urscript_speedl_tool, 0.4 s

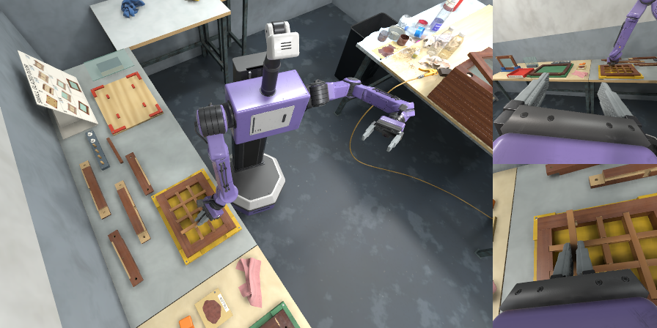R -169 1100 282, -59 71 -39, -56 0 83, 13. L 555 834 541, -69 7 -72, -67 30 67, 94. Base. Camera 1179, 3 89 46, 100 -3 0

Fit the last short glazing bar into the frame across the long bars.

speedl(in_tool([-0.026, 0.001, 0.023, -0.01, 0.01, 0.01]), a=5) # right
rq_move(255) # right
speedl(in_tool([0.000, 0.000, 0.000, 0.00, 0.00, 0.00]), a=5) # left
rq_move(0) # left
set_base([0.000, 0.000, 0.000])
